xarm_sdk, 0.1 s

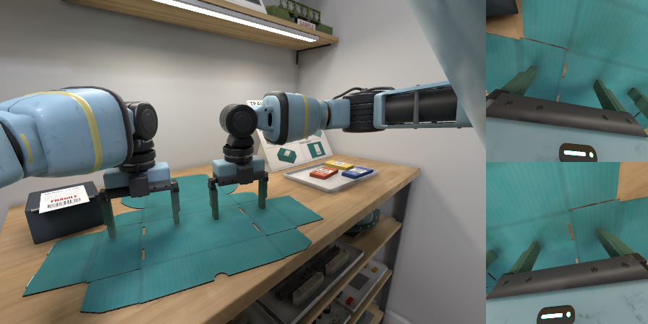R 534 -122 837, 0 -1 -100, -32 -95 1, 110. L 607 72 844, 0 0 -100, -33 -94 0, 110. Base. Camera 166 203 1086, 71 -65 -26, -68 -73 -1
right.set_servo_cartesian([533.6, -121.5, 836.6, 179.6, -0.3, -18.9])
right.set_gripper_position(850)
left.set_servo_cartesian([607.1, 72.4, 843.6, 180.0, 0.0, -19.4])
left.set_gripper_position(850)
base.move(0.0, 0.0, 0.0)

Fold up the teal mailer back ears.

right.set_servo_cartesian([533.6, -123.9, 824.7, 179.7, -0.3, -18.3])
left.set_servo_cartesian([605.6, 70.3, 829.1, 180.0, -0.5, -18.9])
